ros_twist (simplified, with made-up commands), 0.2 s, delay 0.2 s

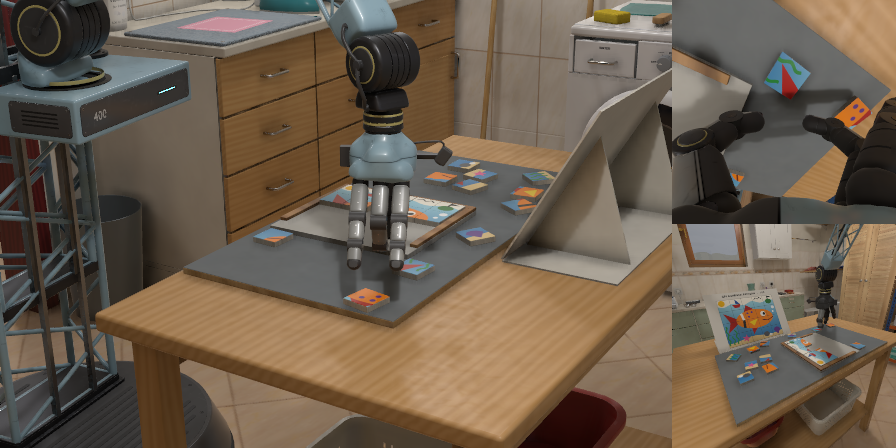R 757 -127 58, 1 -5 -100, 32 -95 5, 47, tips 0 -37 158, 30 125 157, 0 34 160, -30 124 157. Camera 1407 -1544 667, -43 83 -35, 89 45 -3

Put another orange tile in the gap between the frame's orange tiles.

twist: {linear: {x: 0.048, y: -0.210, z: -0.042}, angular: {x: 0.05, y: -0.02, z: -1.07}}
gripper: {position: 0.048}
thumb: {thumb_x: 0.000, thumb_y: 0.000, thumb_z: 0.000}
index: {index_x: 0.000, index_y: 0.000, index_z: 0.000}
middle: {middle_x: 0.000, middle_y: 0.000, middle_z: 0.000}
ring: {ring_x: 0.000, ring_y: 0.000, ring_z: 0.000}
